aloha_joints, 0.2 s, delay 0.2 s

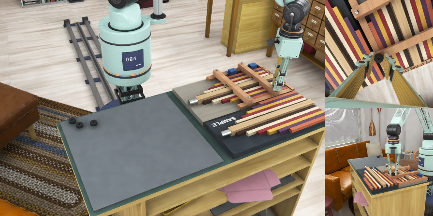R joints -34 48 87 0 45 152, 758 482 98, -1 -1 -100, -88 48 0, 28. Torso joints 100. Camera 1735 -456 927, -74 29 -61, 37 93 0
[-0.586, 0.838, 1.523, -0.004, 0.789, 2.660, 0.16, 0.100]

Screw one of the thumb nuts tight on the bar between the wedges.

[-0.587, 0.838, 1.526, -0.007, 0.785, 2.865, 0.24, 0.100]
